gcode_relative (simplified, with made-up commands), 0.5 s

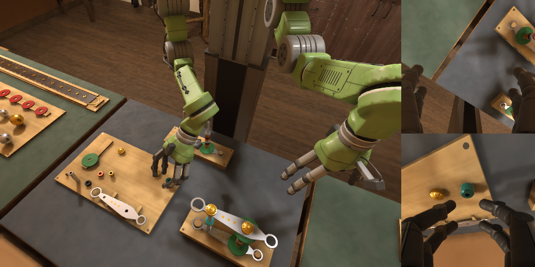R 518 16 921, 53 -22 -82, 38 93 0, 33, tips 18 -25 146, 18 24 147, -18 24 146, -18 -25 147. L 422 395 1081, 0 0 -100, 59 -81 0, 126, tips 18 74 147, 18 -74 147, -18 -74 147, -18 74 147. Base. Camera 768 258 1540, -57 -28 -77, -45 89 1

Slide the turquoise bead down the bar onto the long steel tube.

T1 G91 G1 X-0.6 Y-1.1 Z-9.8 A0.0 B0.0 C0.0 S33.3
